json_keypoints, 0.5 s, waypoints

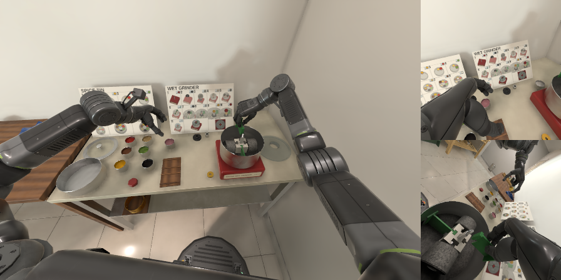R 590 -73 231, 19 12 -98, -26 96 7, 0, tips 15 41 125, 23 55 125, 5 54 126, -10 43 56, -22 42 51. L 476 259 282, 12 -45 -88, -97 -26 0, 72, tips 15 -3 124, 24 -90 125, 7 -90 125, -10 -40 66, -22 -39 59. Base. Head 7 47. Camera 72 11 661, 68 8 -73, 12 -99 0
{"right": {"points": [567.6, -87.4, 348.4, 592.6, -82.9, 230.7, 587.3, -63.7, 232.0], "thumb": [14.6, 40.9, 124.5], "index": [22.9, 55.2, 125.2], "middle": [4.9, 53.7, 125.6], "ring": [-10.5, 42.6, 56.0], "little": [-21.9, 41.8, 50.7]}, "left": {"points": [461.0, 313.4, 388.2, 431.6, 246.9, 282.2, 520.3, 270.8, 282.5], "thumb": [15.1, -3.3, 124.3], "index": [23.5, -90.2, 125.4], "middle": [6.8, -90.2, 125.4], "ring": [-9.9, -40.2, 66.0], "little": [-21.6, -38.9, 59.4]}, "base": [0.0, 0.0, 0.000], "head": [0.120, 0.819]}

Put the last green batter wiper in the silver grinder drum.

{"right": {"points": [567.9, -87.3, 310.1, 593.2, -83.0, 192.4, 587.7, -63.8, 193.7], "thumb": [16.0, 61.0, 116.5], "index": [21.6, 45.4, 121.3], "middle": [5.3, 43.9, 120.8], "ring": [-10.2, 42.5, 56.0], "little": [-21.4, 41.8, 50.7]}, "left": {"points": [461.3, 313.4, 388.3, 432.0, 247.1, 282.3, 520.5, 270.8, 282.5], "thumb": [15.0, -3.5, 124.3], "index": [23.3, -89.9, 125.4], "middle": [6.4, -90.7, 125.4], "ring": [-10.0, -40.2, 65.8], "little": [-21.4, -38.9, 59.4]}, "base": [-0.1, 0.1, 0.000]}
